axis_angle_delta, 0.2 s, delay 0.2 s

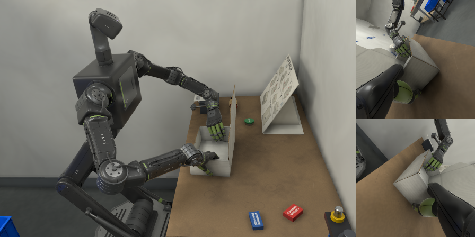R 447 -145 20, 35 7 -93, -2 100 7, 6, tips 15 50 123, 21 71 125, 4 71 125, -12 70 122, -27 71 109. L 448 129 19, 33 -24 -91, 8 97 -22, 5, tips 15 -36 124, 21 -56 124, 4 -57 124, -12 -58 121, -27 -60 110. Base. Camera 627 -1203 884, -23 85 -48, 97 20 -11

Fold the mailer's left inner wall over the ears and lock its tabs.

right position: -0.2 -0.1 -0.5; rotation: -0.05 -0.43 0.90 0.4; gripper: 0.0; thumb: 0.1 0.9 -0.4; index: -0.1 -0.3 0.0; middle: 0.0 -0.2 0.0; ring: 0.0 -0.1 -0.1; little: 0.0 0.0 0.0
left position: -0.1 -0.1 -1.2; rotation: -0.41 -0.61 -0.68 0.9; gripper: 0.0; thumb: 0.2 -1.3 -0.4; index: 0.0 0.5 -0.1; middle: 0.0 0.1 0.0; ring: 0.0 0.1 -0.1; little: 0.0 0.2 0.0
base: 0.0 0.0 0.0
